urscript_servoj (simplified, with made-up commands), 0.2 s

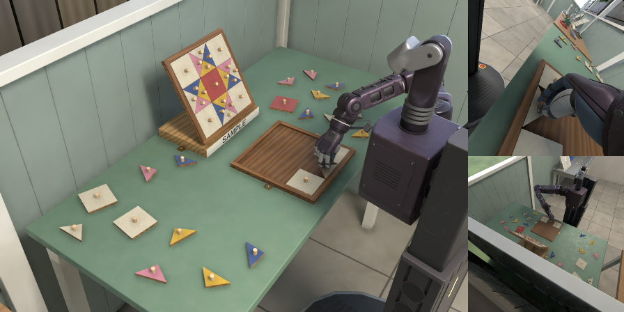R joints 80 66 -101 133 92 -45 -32, 320 -112 33, 0 0 -100, -2 100 0, 4, tips 13 31 105, 21 47 106, 5 48 105, -9 35 50, -18 34 45. Torso joints 593. Base. Camera -301 928 1011, 55 -55 -63, -70 -71 1
servoj([1.3937, 1.1585, -1.7592, 2.3176, 1.6115, -0.7858, -0.5612])
rq_move(243)
set_thumb([0.013, 0.031, 0.105])
set_index([0.021, 0.047, 0.106])
set_middle([0.005, 0.048, 0.105])
set_ring([-0.009, 0.035, 0.050])
set_little([-0.018, 0.034, 0.045])
set_torso([0.593])
set_base([0.000, 0.000, 0.0000])

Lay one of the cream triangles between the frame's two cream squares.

servoj([1.3904, 1.1595, -1.7607, 2.3174, 1.6088, -0.7837, -0.5632])
rq_move(255)
set_thumb([0.013, 0.035, 0.104])
set_index([0.020, 0.045, 0.105])
set_middle([0.006, 0.047, 0.104])
